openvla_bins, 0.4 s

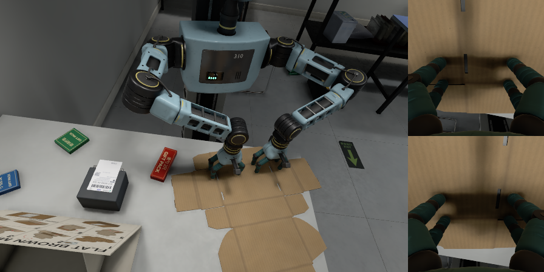R 79 130 903, -10 65 75, -97 10 -22, 85, tips 19 -50 131, 19 51 131, -19 51 130, -19 -49 131. L 251 114 941, -11 66 75, -97 9 -23, 83, tips 19 50 131, 19 -49 131, -19 -51 131, -19 51 131. Base. Camera 770, 11 -65 -75

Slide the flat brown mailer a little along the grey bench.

128 128 128 128 128 128 160 128 128 128 128 127 129 128 127 129 128 127 128 128 128 128 128 129 128 125 128 124 128 128 132 128 128 133 128 128 122 128 128 128 128
